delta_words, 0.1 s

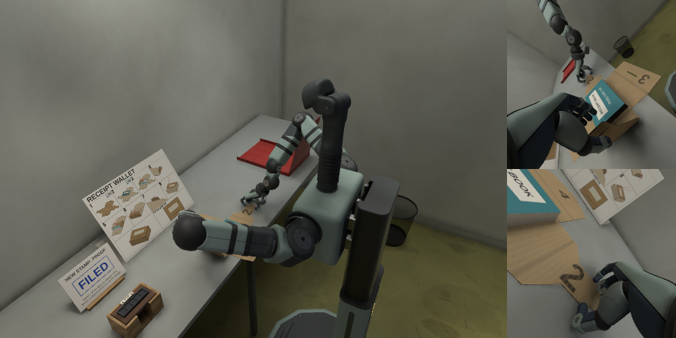R -42 1062 1257, -1 100 1, -90 -2 44, 28, tips 13 13 91, 13 69 92, 5 38 53, -8 37 47. L -185 959 961, 2 100 5, -37 5 -93, 41, tips 13 -12 105, 18 -65 105, 3 -65 106, -10 -63 102. Base. Camera 1061, -2 56 83, 100 3 0

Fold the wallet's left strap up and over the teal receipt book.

R down 1 tipaway 0 close 14t498511496i502484495m500500500r500500500 L up 22 near 5 tipaway 9 ccw 3 tipright 3 open 5t500502500i500497500m500497500r500495500 B500500500
